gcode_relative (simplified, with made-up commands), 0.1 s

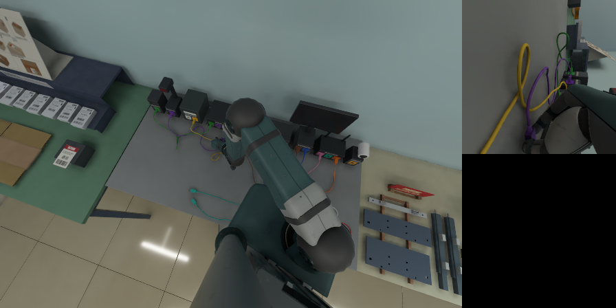R 327 468 14, 68 20 -70, -27 96 0, 4, tips 16 33 124, 16 59 126, 7 45 65. Base. Head 31 69. Camera -12 202 903, 31 19 -93, 52 -85 0

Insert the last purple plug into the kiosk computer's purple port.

G91 G1 X0.0 Y0.0 Z0.0 A0.0 B0.0 C0.0 S0.0
